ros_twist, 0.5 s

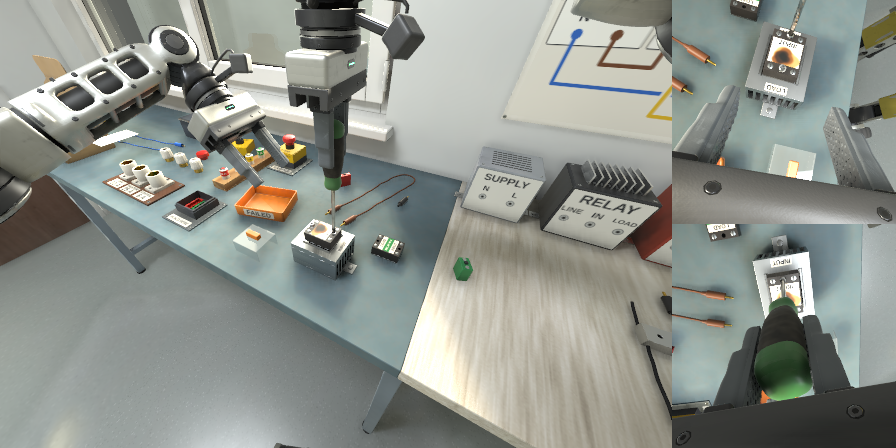R 440 48 244, 1 -1 -100, -94 33 -1, 29. L 488 167 184, -23 -63 -74, -94 34 0, 64. Base. Head 6 42. Camera 123 9 397, 74 8 -67, 11 -99 0

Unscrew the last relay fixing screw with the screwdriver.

right_twist: {linear: {x: 0.004, y: -0.002, z: 0.000}, angular: {x: -0.01, y: 0.00, z: 2.19}}
right_gripper: {position: 0.019}
left_twist: {linear: {x: 0.000, y: 0.000, z: 0.000}, angular: {x: 0.00, y: 0.00, z: 0.00}}
left_gripper: {position: 0.064}
cmd_vel: {linear: {x: 0.000, y: 0.000}, angular: {z: 0.000}}
head: {pan: 0.00, tilt: 0.00}
